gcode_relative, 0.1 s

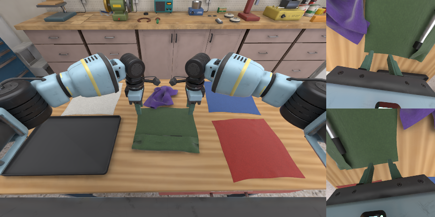R 552 -124 922, -8 -1 -100, 100 0 -8, 40. L 556 108 920, -7 0 -100, -100 1 7, 40. Base. Head 0 49. Camera 168 0 1358, 66 0 -75, 0 -100 0

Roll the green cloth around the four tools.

T1 G91 G1 X5.9 Y0.2 Z-3.9 A0.0 B-0.9 C0.0 S40.4
T2 G91 G1 X5.7 Y-0.2 Z-4.2 A0.0 B-1.1 C0.0 S39.8
